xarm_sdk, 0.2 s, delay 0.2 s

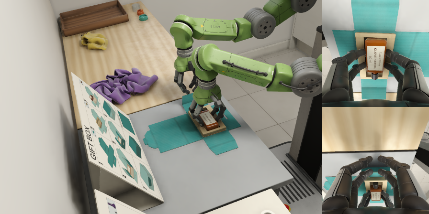R 460 -191 54, 0 9 -100, -100 0 0, 10, tips 18 -13 146, 18 13 147, -18 13 147, -18 -14 147. L 462 -17 32, 1 0 -100, 100 0 1, 41, tips 18 29 146, 18 -28 145, -18 -28 146, -18 29 145. Base. Camera 797 731 769, -17 -76 -63, -94 31 -12
right.set_servo_cartesian([460.2, -190.7, 53.6, -179.8, 5.3, -89.9])
right.set_gripper_position(71)
right.move_thumb(18.4, -13.1, 146.5)
right.move_index(18.4, 13.3, 146.9)
right.move_middle(-18.4, 13.2, 146.9)
right.move_ring(-18.4, -13.5, 146.9)
left.set_servo_cartesian([461.9, -16.6, 32.0, 179.5, 0.1, 89.9])
left.set_gripper_position(277)
left.move_thumb(18.5, 29.0, 145.8)
left.move_index(18.4, -28.2, 145.5)
left.move_middle(-18.4, -28.4, 145.5)
left.move_ring(-18.4, 28.7, 145.4)
base.move(0.0, 0.0, 0.0)

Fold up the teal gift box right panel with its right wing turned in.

right.set_servo_cartesian([461.4, -209.0, 45.3, -180.1, 2.1, -89.8])
right.set_gripper_position(73)
right.move_index(18.4, 13.6, 147.1)
right.move_middle(-18.4, 13.8, 146.1)
right.move_ring(-18.4, -13.6, 147.1)
left.set_servo_cartesian([460.0, -16.2, 23.8, 180.1, 0.0, 89.9])
left.set_gripper_position(179)
left.move_thumb(18.4, 15.2, 142.1)
left.move_index(18.4, -7.9, 139.6)
left.move_middle(-18.4, -8.4, 140.1)
left.move_ring(-18.4, 8.3, 139.6)
base.move(0.0, -0.2, 0.0)
